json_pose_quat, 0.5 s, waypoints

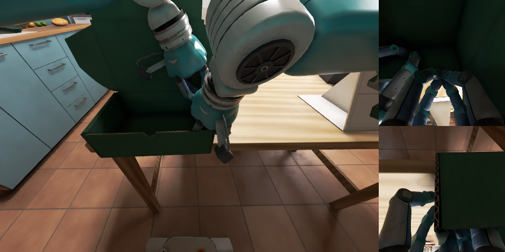R 389 -40 804, 44 6 -90, 60 73 34, 18, tips 0 -19 120, 13 0 119, 0 12 120, -15 0 121. L 441 -28 856, 15 -40 -91, 64 74 -22, 0, tips 0 7 123, 8 0 123, 0 -6 121, -7 0 123. Base. Head 0 43. Camera 158 0 1012, 73 0 -68, 0 -100 0
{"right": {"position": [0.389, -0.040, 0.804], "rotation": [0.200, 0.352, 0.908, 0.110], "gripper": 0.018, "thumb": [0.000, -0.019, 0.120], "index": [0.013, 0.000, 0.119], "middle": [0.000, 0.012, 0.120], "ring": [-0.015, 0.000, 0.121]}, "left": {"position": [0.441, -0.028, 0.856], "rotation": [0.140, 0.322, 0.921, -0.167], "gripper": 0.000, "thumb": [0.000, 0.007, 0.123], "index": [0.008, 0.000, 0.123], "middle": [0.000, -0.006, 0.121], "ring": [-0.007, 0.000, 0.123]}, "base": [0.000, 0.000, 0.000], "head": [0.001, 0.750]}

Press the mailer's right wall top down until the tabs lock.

{"right": {"position": [0.389, -0.039, 0.802], "rotation": [0.198, 0.349, 0.909, 0.110], "gripper": 0.036, "thumb": [0.000, -0.027, 0.123], "index": [0.026, 0.000, 0.123], "middle": [0.000, 0.026, 0.122], "ring": [-0.026, 0.000, 0.123]}, "left": {"position": [0.441, -0.026, 0.842], "rotation": [0.131, 0.323, 0.923, -0.165], "thumb": [0.000, 0.004, 0.120], "index": [0.003, 0.000, 0.120], "middle": [0.000, -0.004, 0.120], "ring": [-0.004, 0.000, 0.121]}, "head": [0.000, 0.749]}
